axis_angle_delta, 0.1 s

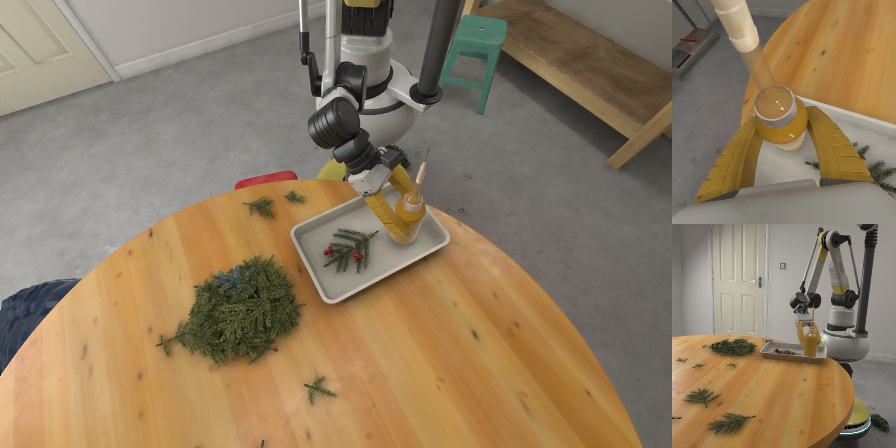R 314 413 79, -18 68 -71, 97 26 0, 60. Camera 644 558 649, -32 -38 -87, -72 69 -4

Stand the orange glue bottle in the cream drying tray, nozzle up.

position: 0.0 0.0 -0.4; rotation: -0.94 0.01 0.35 0.1; gripper: 5.6
